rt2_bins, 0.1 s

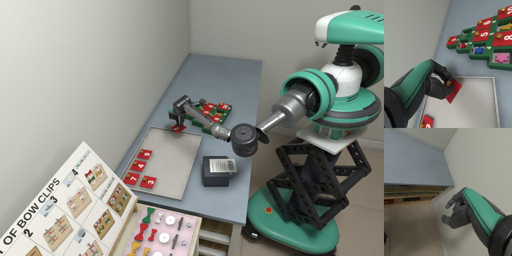R 363 -385 344, 0 0 -100, 100 -1 0, 10, tips 15 29 124, 15 65 126, 6 44 74, -10 40 66, -22 39 59. L 484 505 104, -1 0 -100, -96 30 0, 8, tips 14 -35 124, 24 -57 125, 6 -58 125, -11 -43 56, -22 -42 51. Base. Camera -377 1042 928, 63 -44 -64, -58 -81 0

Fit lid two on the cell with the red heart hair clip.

0 128 128 128 128 128 128 226 128 128 128 128 128 128 128 128 128 128 128 128 128 128 128 132 123 128 129 128 143 255 128 128 128 128 128 128 128 128 128 128 128 128 128 128 128 128 128 128
